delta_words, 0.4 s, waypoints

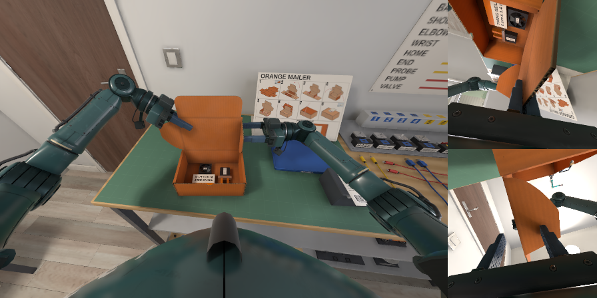R 73 327 413, -100 0 -2, 2 -1 -100, 62. L -120 305 418, 79 61 0, 0 1 100, 3. Base. Head 0 45. Camera 1355, 0 71 71, 100 0 0

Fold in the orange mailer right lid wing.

R left 32 tipaway 0 close 1 L right 2 near 1 tipaway 0 close 3 B500500500
